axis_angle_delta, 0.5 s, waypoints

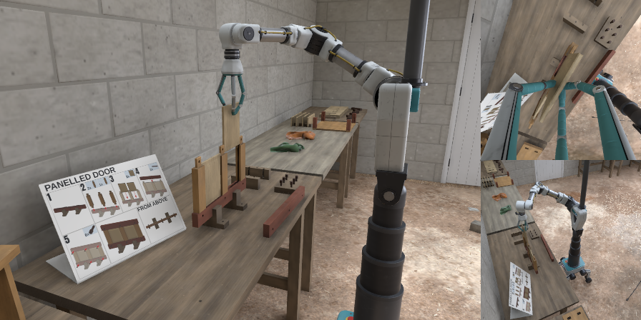R 604 -16 1222, 1 -2 -100, -100 -1 -1, 9, tips 0 -17 200, 6 5 198, -4 6 197. Base. Camera -28 1254 1439, 41 -87 -28, -91 -42 0

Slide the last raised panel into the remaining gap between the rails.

position: 0.0 -0.1 -12.1; rotation: 0.22 -0.90 0.39 0.1; gripper: 1.8; thumb: 0.0 3.1 -1.3; index: -0.6 -2.1 -0.7; middle: 0.9 -2.2 -0.8
base: 0.0 0.0 0.0
